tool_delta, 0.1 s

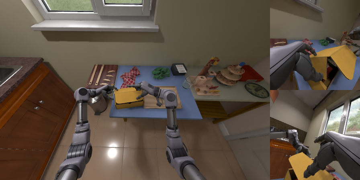R -9 495 344, -81 58 8, -50 -76 42, 69, tips 15 -10 124, 26 103 125, 5 44 74, -11 40 66, -27 38 60. L -162 586 383, 76 63 -14, -27 11 -96, 42, tips 15 -8 124, 24 -87 125, 5 -43 75, -11 -40 66, -27 -37 60. Base. Head -6 54. Camera 718, 0 81 59, 100 0 0

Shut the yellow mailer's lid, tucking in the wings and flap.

R516509535499498491501t500500500i500500500m500500500r500500500l500500500 L500501501500500500498t500500500i500504501m500500499r500500500l500500499 B500500500
